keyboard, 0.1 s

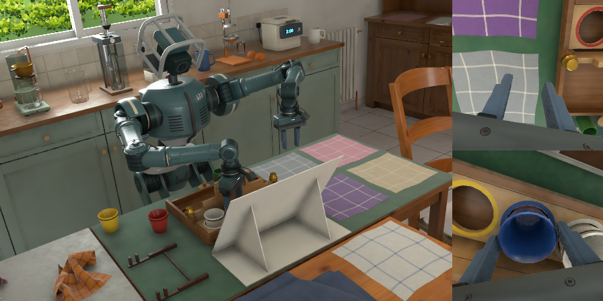R -46 826 1387, 0 100 0, -43 0 -90, 74. L 178 711 1604, 0 100 0, -94 0 -34, 39. Base. Camera 901, -4 41 91, 100 9 0

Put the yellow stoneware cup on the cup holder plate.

R> r6
